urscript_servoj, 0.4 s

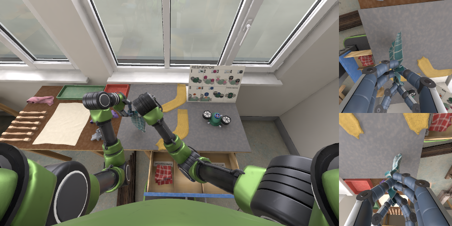R joints -46 20 113 -21 -90 -137, 476 160 1012, 7 27 -96, -100 0 -8, 0, tips 0 -8 145, 12 3 146, -12 4 147. L joints 12 7 135 24 -100 173, 481 232 1011, 5 -18 -98, 97 -21 9, 0, tips 0 10 144, 12 -2 146, -12 -2 146. Torso joints 609. Base. Head 0 57. Camera 104 2 1601, 54 0 -84, 0 -100 0
servoj([-0.8055, 0.3575, 1.9740, -0.3640, -1.5777, -2.3962]) # right
rq_move(255) # right
set_thumb([0.000, -0.008, 0.145]) # right
set_index([0.012, 0.003, 0.146]) # right
set_middle([-0.012, 0.004, 0.147]) # right
servoj([0.2028, 0.1154, 2.3499, 0.4191, -1.7385, 3.0123]) # left
rq_move(255) # left
set_thumb([0.000, 0.010, 0.144]) # left
set_index([0.012, -0.002, 0.146]) # left
set_middle([-0.012, -0.002, 0.146]) # left
set_torso([0.609])
set_base([0.000, 0.000, 0.0000])
set_head([0.0017, 0.9991])

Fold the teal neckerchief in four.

servoj([-0.8110, 0.3473, 1.9946, -0.3727, -1.5819, -2.3982]) # right
set_thumb([0.000, 0.003, 0.139]) # right
set_index([0.012, -0.004, 0.142]) # right
set_middle([-0.012, -0.006, 0.142]) # right
servoj([0.1979, 0.1093, 2.3669, 0.4153, -1.7437, 3.0170]) # left
set_thumb([0.000, -0.014, 0.131]) # left
set_index([0.012, 0.016, 0.135]) # left
set_middle([-0.012, 0.016, 0.135]) # left
set_base([-0.044, -0.027, -0.0001])
